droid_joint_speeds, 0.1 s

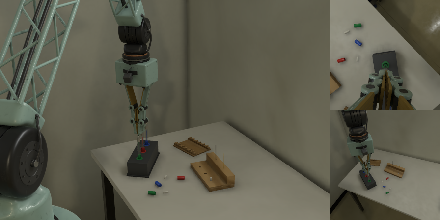R joints 42 42 107 0 33 10, 579 -505 171, -1 1 -100, 79 61 -1, 0. Torso joints 160. Base. Camera -929 69 895, 84 -38 -38, -42 -91 -3

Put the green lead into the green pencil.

[0.00, 0.02, -0.01, 0.00, -0.01, 0.00, 1.00, 0.000, 0.000, 0.000, 0.00]
